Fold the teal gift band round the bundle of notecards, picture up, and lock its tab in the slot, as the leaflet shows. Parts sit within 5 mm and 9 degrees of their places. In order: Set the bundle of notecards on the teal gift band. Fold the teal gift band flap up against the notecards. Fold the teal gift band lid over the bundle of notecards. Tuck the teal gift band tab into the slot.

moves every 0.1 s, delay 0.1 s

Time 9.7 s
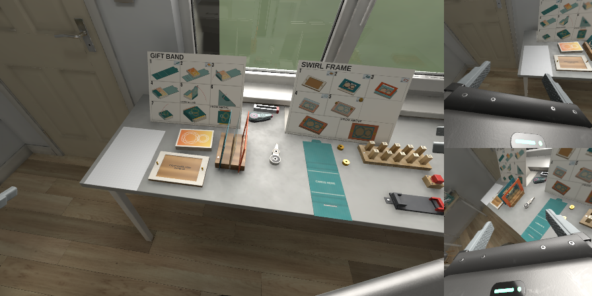C547 R614577332431547555570525566110e652527228 L378589310497541591595530489110e347537196

hold
B501500497
B504500490
B507500479
B511500468
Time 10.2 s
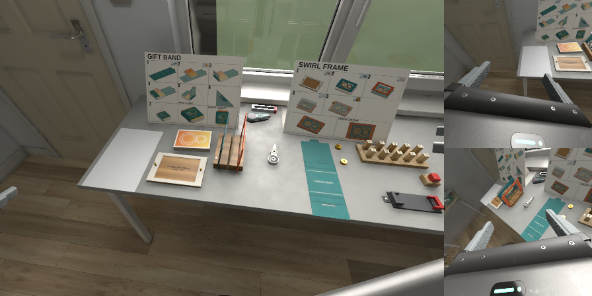C547 R614577332431547555570525566110e652527230 L378589310497541591595530489110e347537195

R501501500 L501500502 B515499458
L501500502 B518499449
R501500500 B521499442
B523499436
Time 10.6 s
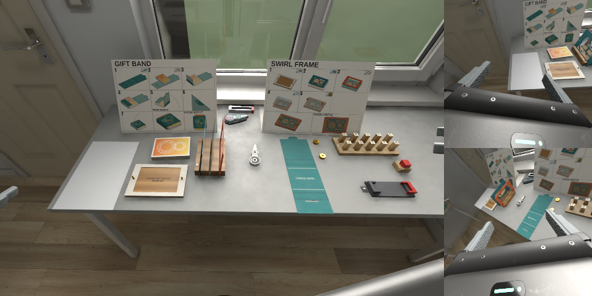C547 R614577332431547555570525566110e652527230 L379589311497541591595530489110e348537192

R501500500 L500500501 B525498429
B527498424
L501500501 B528498422
B529498420
